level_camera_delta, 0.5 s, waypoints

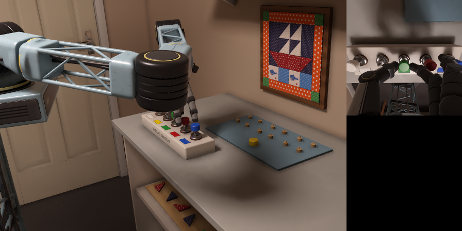R -29 440 1240, 0 100 0, 39 0 -92, 24, tips 0 -25 176, 30 95 176, 0 22 178, -30 95 176. Base. Camera 541, -3 35 94, 100 8 0

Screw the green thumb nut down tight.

R499499500500459500503t500498499i500500500m500501500r500500500 B500500500
